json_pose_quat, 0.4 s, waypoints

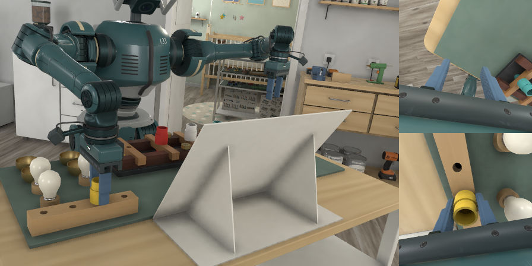R 597 -348 61, 0 0 -100, -100 0 0, 37. L 362 386 190, 0 0 -100, 34 -94 1, 56. Base. Camera 1290 -630 444, -76 58 -30, 58 81 10
{"right": {"position": [0.597, -0.348, 0.061], "rotation": [0.001, -0.707, 0.708, 0.002], "gripper": 0.037}, "left": {"position": [0.362, 0.386, 0.190], "rotation": [0.003, 0.985, 0.170, 0.002], "gripper": 0.056}, "base": [0.000, 0.000, 0.000]}

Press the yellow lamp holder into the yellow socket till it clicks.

{"right": {"position": [0.584, -0.337, 0.135], "rotation": [0.002, -0.707, 0.707, 0.000], "gripper": 0.000}}
